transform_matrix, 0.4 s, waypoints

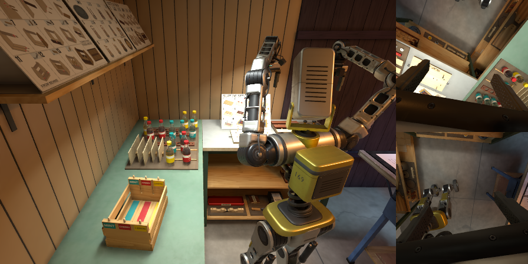R 299 -355 510, 0 0 -100, 0 -100 0, 110. L 400 -34 528, 0 0 -100, 0 100 0, 110. Base. Camera -568 625 826, 85 -26 -45, -29 -96 0
right matrix: 1.000 0.001 0.002 0.299 0.001 -1.000 -0.002 -0.355 0.002 0.002 -1.000 0.510; gripper: 0.110
left matrix: -1.000 0.000 0.004 0.400 0.000 1.000 -0.001 -0.034 -0.004 -0.001 -1.000 0.528; gripper: 0.110
base: 0.000 0.000 0.000

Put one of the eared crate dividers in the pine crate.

right matrix: 1.000 0.001 0.000 0.301 0.001 -1.000 -0.002 -0.355 0.000 0.002 -1.000 0.509
left matrix: -1.000 -0.001 0.001 0.402 -0.001 1.000 -0.001 -0.034 -0.001 -0.001 -1.000 0.527
base: 0.086 0.000 0.000
